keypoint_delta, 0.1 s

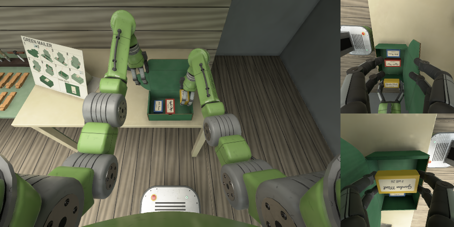R 80 667 508, -15 99 0, 1 0 -100, 83, tips 19 -49 147, 18 49 146, -18 50 147, -18 -49 147. L -132 542 532, 12 99 1, -1 -1 100, 65, tips 18 44 146, 18 -37 147, -18 -36 146, -18 36 146. Base. Head 0 59. Camera 1591, 0 86 51, 100 0 0

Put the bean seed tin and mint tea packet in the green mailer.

R490508502498499487498500516t500515499i500476498m500476498r500524498 L456494544525495485525496521t500491500i500511500m500508500r500492500 B500500500
